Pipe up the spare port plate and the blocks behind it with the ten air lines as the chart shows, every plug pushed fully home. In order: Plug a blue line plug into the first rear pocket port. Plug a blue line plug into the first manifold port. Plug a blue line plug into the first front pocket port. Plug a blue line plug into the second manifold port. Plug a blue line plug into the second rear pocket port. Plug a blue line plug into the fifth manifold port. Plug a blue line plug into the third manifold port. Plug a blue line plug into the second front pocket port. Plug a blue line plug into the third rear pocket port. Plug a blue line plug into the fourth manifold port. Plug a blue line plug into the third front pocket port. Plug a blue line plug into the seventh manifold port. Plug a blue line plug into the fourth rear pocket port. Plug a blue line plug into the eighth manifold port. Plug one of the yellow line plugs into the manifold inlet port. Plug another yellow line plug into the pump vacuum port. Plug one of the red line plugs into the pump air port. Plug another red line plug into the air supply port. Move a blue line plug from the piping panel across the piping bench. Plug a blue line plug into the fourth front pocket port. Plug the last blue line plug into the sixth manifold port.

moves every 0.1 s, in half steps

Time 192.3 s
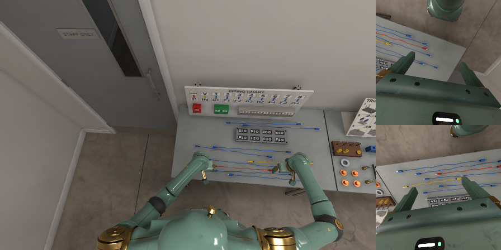C566 R611809313500600500400500499110e615731244 L497800313500600499400500499110e446754264

R500498500500500500496 L500500500500500500496
R493490502498492496500 L491494505498508503500
R481476508496482492494 L479484514495518509489
R470462512493472487500 L467476523492528514500
R465456513492466484494 L460470529489536517493
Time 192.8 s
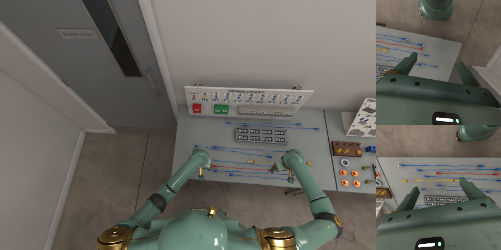C566 R606803315508600497402508483094e615730247 L492796317491600495402492516092e447752268

R462450516491462483500 L457466533488540519500
R458444518490458480493 L453464535487542520493e508476539
R455442519489454479500 L451460538487544520500e486466555
R453440519489454479493 L449460539488546521492e452446582
R453438522489454479500 L449462539487546523500e443430590
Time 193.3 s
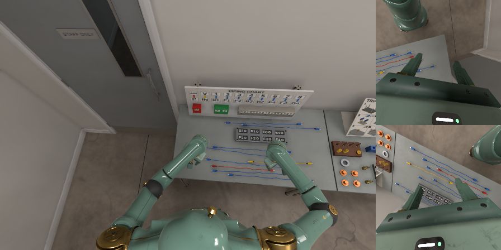C566 R595788320529596497420522444080e612730257 L479786327470595492420479556077e443743282

R452440523487454477493 L445462538486544522493e453428577
R454440523487456477500 L447460540484544521500e465434561
R454440523489456479494 L449460539486544522493e475438549
R456440521487454480500e486468560 L452460539486544522500e481442538
R454438523489454479493e491446567 L451458540487546520492e483448532
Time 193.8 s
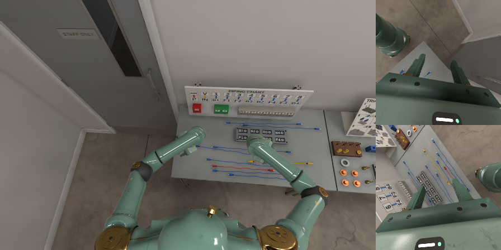C566 R582771327548587504457527414060e606726271 L465775339449586497455476586055e435726298

R454438523489456479500e489436570 L450460542487546520500e480456525
R453438525489456479493e483432568 L453460542487544520493e483462519
R453440525489456479500e478428564 L453460542487544520500e481468515
R453438525489456479493e474426560 L453458542488546521493e476476512
R452438523487456480500e469424557 L451458543487546523500e475484506
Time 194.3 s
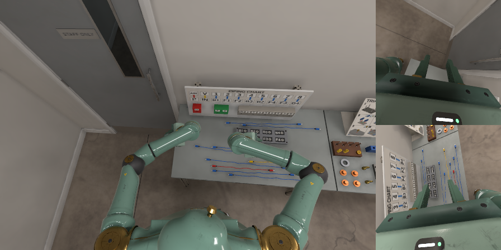C566 R569754334561577519503522403046e601707290 L452764351435575513501483599041e429716303

R452438523487456480494e465426549 L454458543487544523494e475488503
R450438525490454480500e463430542 L455460541490542520500e470488502
R449438526490454480495e460434535 L461464538489540517496e466482504
R453442525490458480500e462442529 L466470532491534515500e469482504
R458448521491464483496e467448523 L472476526492530514500e472480504
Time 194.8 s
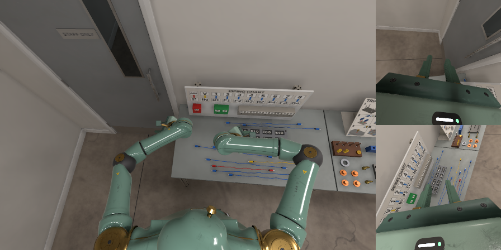C566 R556738341563567539546508411031e591689301 L441755361431566530537497593031e421712304

R464456517493468487500e473456515 L484482518494520511500e483486502
R469462514494472488500e479464511 L494492508e494494501
R480474510496480492500e485478506
R492488504 L501498498
R497498500
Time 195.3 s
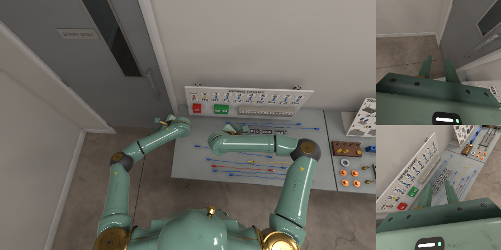C566 R550731344561564547561500421031e586681303 L440753363431564533543500590031e418710304

hold
hold
R500502497 L498502499
R501510498e494488501 L498510499e497508500
R500520500e490486503 L501522498e496518502
R500530500e489498501 L501532498e498526503
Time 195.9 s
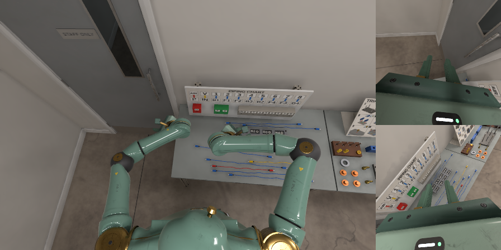C566 R550734344561564547561500421031e585679303 L440756363431564533543500590031e418712305

R500538500e490510500 L500538500e498534503
R500546500e489518501 L500546500e497540500
R500554497e489524501 L500556500e500546500
R500552497e490528503 L500552500e500544500
R500544500e492528501 L500544497e497540500
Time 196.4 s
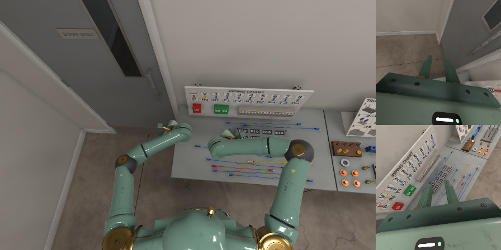C566 R550747344561564547561500421031e582685304 L440769363431564533543500590031e419723305

R500540500e494528501 L500540497e497538500
R500538497e494528501 L500538500e497536500
R500538497e494528501 L500538500e499536502
R500538500e494528501 L501538498e496536502
R500542500e493530499 L501544498e496540502
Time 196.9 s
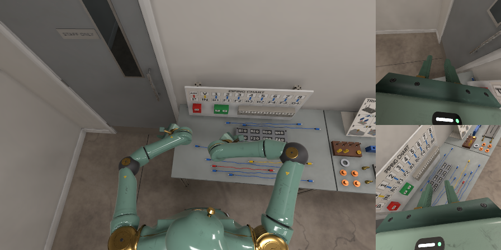C566 R550759344561564547561500421031e581692304 L440780363431564533543500590031e418733306

R500544500e493532499 L500544500e496542502
R498544499e492532501 L500546500e498542503
R500542497e494532501 L498542499e496538502
R501542498e494530501 L498542499e496538502
R501542498e492530501 L500542500500502500500e498536503
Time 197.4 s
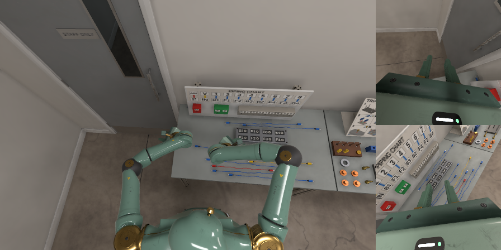C566 R550771344561564547561500421031e579701304 L439793363431564533543500590031e418744306

R500540500e492528501 L501540498e498536503
R498538499e492526501 L501538498e498534503
R498536499e492524501 L498536499e499532504
R500534497e490520500 L498534499e498528506
R501526498e492516497 L501526498e497522508
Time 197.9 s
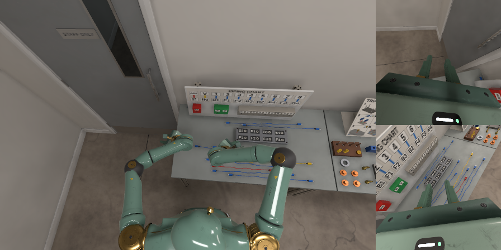C566 R550782344561564547561500421031e576708304 L439803363431564534544500590031e417753307

R501516498e491506495 L501516498e499512507
Re490494497 Le499500504
hold
hold
hold
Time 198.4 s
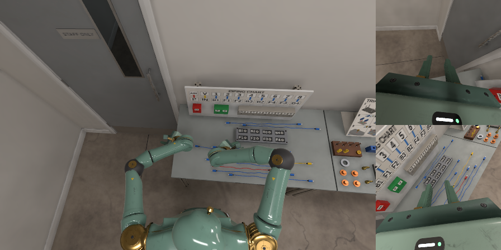C566 R550783344561564547561500421031e575708303 L440805363431564534544500590031e417754308

hold
R500502500 L500502500
R498506499 L500506500
R498514499e490504500 L500516497e500508503
R500526500e488510499 L500526497e499516507
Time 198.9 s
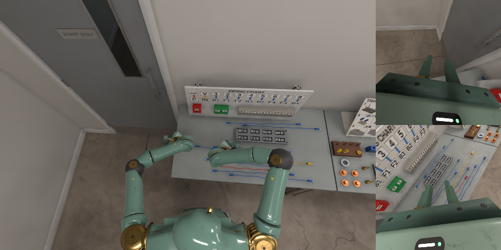C566 R550786344561564547561500421031e574708304 L440808363431564534544500590031e417755308

R500536500e490522500 L500536500e499526507
R500542500e489530501 L500544500e501534506
R501552498e488536506 L500552500e501540506
R501550498e488536506 L500550500e501538506
R500542500e492534504 L500542500e499534507
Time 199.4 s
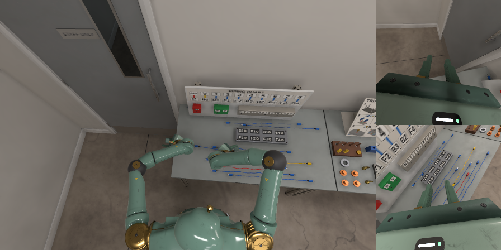C566 R550799344561564547561500421031e571717304 L440821363431564534544500590031e417764310

R498540499e495534504 L501540498e499534507
R498540499e494534505 L500542497e499536507
R500538500e494530505 L500538500e499532507
R500534500e495528504 L500534500e498528509
R501536498e495530504 L501536498498500499500e498530509
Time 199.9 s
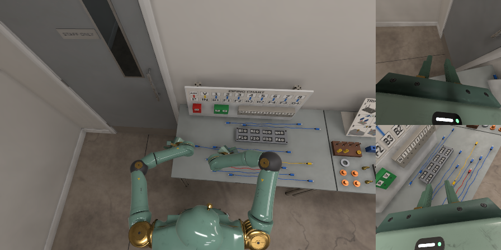C566 R550810344561564547561500421031e569725306 L440831363431564533544500590031e417773312

R501540498e494534505 L498540499e498534509
R500538500e494532505 L498540499e498532509
R498536499e494530505 L500536500e500530510
R498538499e494530505 L500536500e500530510
R501540498e492532507 L501538498e500530510
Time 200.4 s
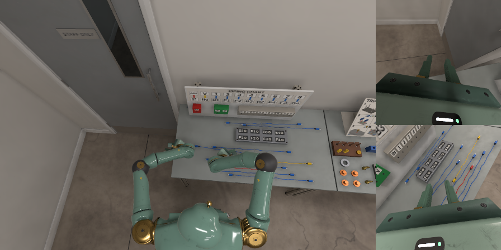C566 R550821344561564547561500421031e568734307 L440842363431565533544500590031e416782315

R500538500e492530507 L501540498e500530510
R500534500e492528504 L501536498e501528511
R500536497e492528504 L500536497e500526513
R500540497e491530505 L498538499e500526513
R500538500e488528506 L498538499e502524514
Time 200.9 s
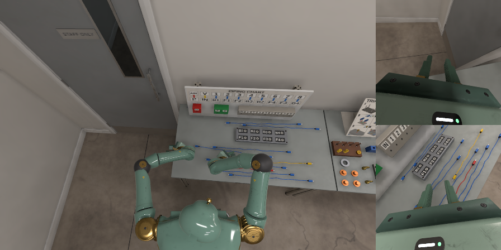C566 R550832344561564547561500421031e565742309 L440853363431565533544500590031e416790318

R500532500e488524503 L500534500e502518514
R500526497e490518500 L501526498e502512514
R500516497e488508496 L500514497e504502511
Re488498496 Le506494505
hold
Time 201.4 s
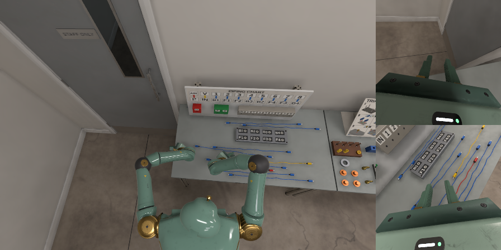C566 R550836344561564547561500421031e563745308 L440857363431565533544500590031e416791321

R500500497
hold
R500500500
L500500500502500501500
B501496499
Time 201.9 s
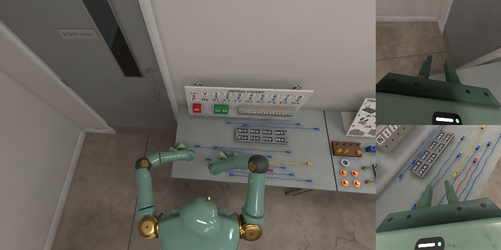C566 R550836344561564547561500421031e562745308 L440858363431564534544500590031e417791320

B504488498
B507479498
B509471497
B511463495
B513456494
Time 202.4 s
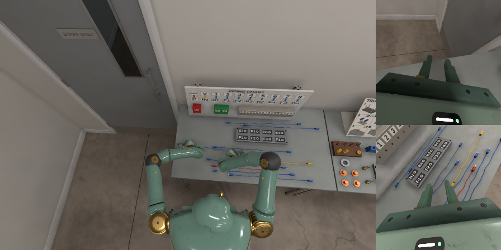C566 R567836348562564546560500420031e576745311 L457858368432564535545500589031e431791325

B515449494
B517444493
B518440492
B519437492
B520435492
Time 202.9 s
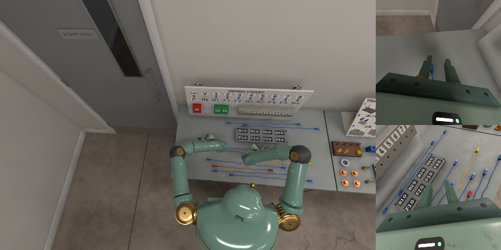C566 R602836355563564544558500418031e609745318 L493858379432564536547500588031e465791336

B520433491
B520434491
B519436492
B518439492
B518442493
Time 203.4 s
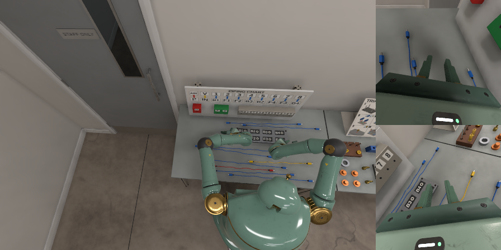C566 R642836362564564542555500417031e648745325 L533858389434564539550500587031e504791348

B516448493
B514454494
B512460495
B510468496
B507476497
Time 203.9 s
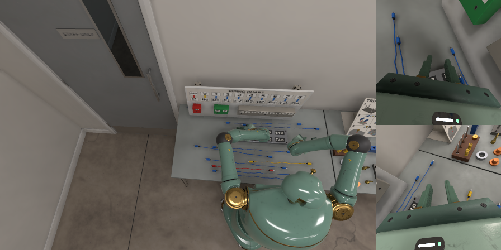C566 R666836366565565541553500415031e674745329 L558858395434564540552500586031e530791355

B505484498
hold
hold
hold
hold
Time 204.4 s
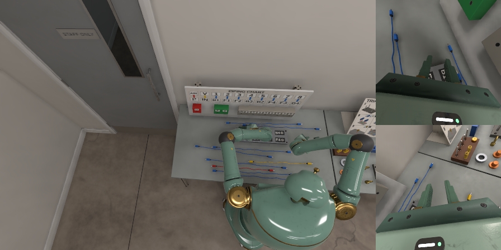C566 R669836366565564541553500415031e678745330 L561858396434564540552500585031e535791356

hold
hold
hold
hold
hold
hold
